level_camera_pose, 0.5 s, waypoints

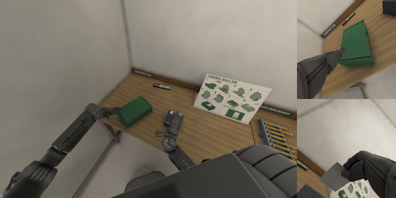R 172 539 341, 36 53 77, 23 -85 48, 0, tips 13 35 104, 19 43 105, 5 43 105, -9 35 47, -18 35 43. L -240 606 349, -4 99 -13, -27 -14 -95, 25, tips 47 -87 62, 23 -121 81, 4 -129 86, -15 -122 81, -34 -103 72. Base. Head -16 49. Camera 731, 0 75 66, 100 0 0
R543635335536553577523415548000t500500500i500500500m500500500r500500500l500500500 L440652337496599487473486405025t500500500i500500500m500500500r500500500l500500500 B500500500 E500500

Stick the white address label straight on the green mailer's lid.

R527636343515553583509415553000t502511496i498493497m499493496r500499501 L440652337496599486473486405025t501500500i500500501r500499499l500500499 E499500
